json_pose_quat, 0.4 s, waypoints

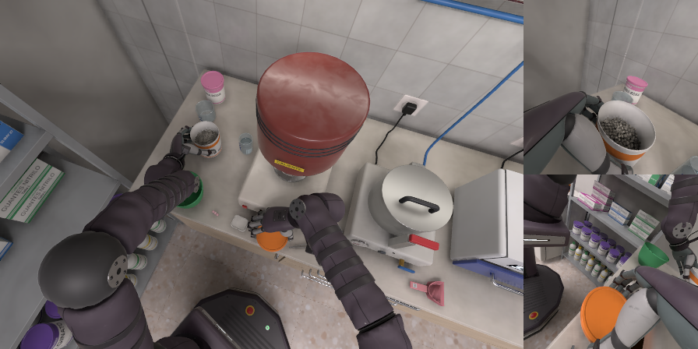R 492 177 30, -12 -8 -99, -56 83 0, 97, tips 15 -10 140, 22 101 141, 4 103 141, -13 99 136, -27 98 121. L 582 571 61, 75 -16 -64, -21 -98 -1, 87, tips 15 5 141, 21 -98 140, 4 -96 141, -13 -90 136, -28 -93 121. Camera 369 135 828, 30 24 -92, 65 -76 1
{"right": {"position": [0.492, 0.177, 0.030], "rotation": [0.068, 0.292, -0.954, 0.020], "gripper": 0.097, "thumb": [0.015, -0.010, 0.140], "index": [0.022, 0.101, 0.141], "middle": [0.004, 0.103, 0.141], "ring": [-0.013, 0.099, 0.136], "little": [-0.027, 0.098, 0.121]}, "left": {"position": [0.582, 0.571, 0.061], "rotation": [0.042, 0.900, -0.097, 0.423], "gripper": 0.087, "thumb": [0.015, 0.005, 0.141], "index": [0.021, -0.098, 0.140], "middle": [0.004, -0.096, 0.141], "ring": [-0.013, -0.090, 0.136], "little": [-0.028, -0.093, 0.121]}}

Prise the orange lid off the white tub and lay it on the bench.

{"right": {"position": [0.493, 0.176, 0.017], "rotation": [0.067, 0.292, -0.954, 0.020], "gripper": 0.083, "thumb": [0.014, 0.027, 0.141], "index": [0.019, 0.076, 0.141], "middle": [0.005, 0.088, 0.140], "ring": [-0.012, 0.093, 0.136], "little": [-0.027, 0.099, 0.121]}, "left": {"position": [0.583, 0.571, 0.054], "rotation": [0.041, 0.899, -0.096, 0.424], "gripper": 0.072, "thumb": [0.017, -0.033, 0.139], "index": [0.020, -0.073, 0.139], "middle": [0.004, -0.083, 0.139], "ring": [-0.012, -0.085, 0.136]}}
